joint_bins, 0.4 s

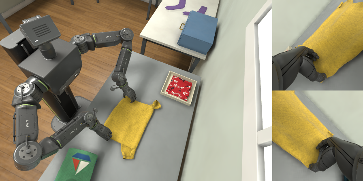R joints 97 50 -119 131 37 -68 96, 448 -149 814, 0 0 -100, 100 3 0, 50, tips 12 8 105, 18 71 105, 3 71 106, -11 71 102, -23 73 92. L joints 94 50 -115 127 39 -63 86, 468 137 813, 0 0 -100, -99 15 0, 50, tips 12 -8 104, 18 -71 105, 3 -71 105, -11 -71 102, -23 -72 92. Torso joints 627. Base. Camera 662 -378 1797, -15 52 -84, 90 42 10

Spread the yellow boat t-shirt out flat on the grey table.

128 128 128 128 128 128 128 85 129 141 126 128 121 127 129 124 127 128 123 128 128 123 128 128 128 128 128 128 128 128 82 129 114 127 128 135 128 128 132 127 128 132 128 128 133 128 128 128 128 128
